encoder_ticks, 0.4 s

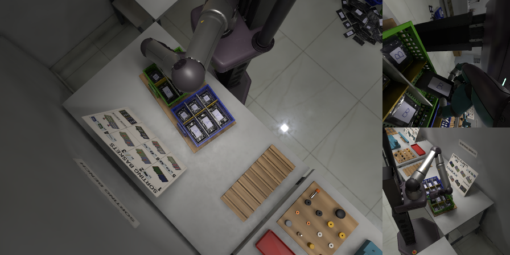R joints -43 70 -51 127 61 89 92, 219 74 862, -10 64 -76, -99 -15 0, 30, tips 16 16 109, 16 77 108, 6 45 63, -10 43 56, -22 42 51. Torso joints 733. Base. Camera 418 472 1972, -7 -15 -99, -89 45 0
1562,2849,1466,3491,2739,3062,3095,30,16,16,109,16,77,108,6,45,63,-10,43,56,-22,42,51,733,0,0,2048

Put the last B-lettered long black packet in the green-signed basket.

1589,2904,1521,3460,2785,3029,3084,15,17,27,105,18,67,105,7,45,63,-11,43,56,-22,42,51,733,0,0,2048
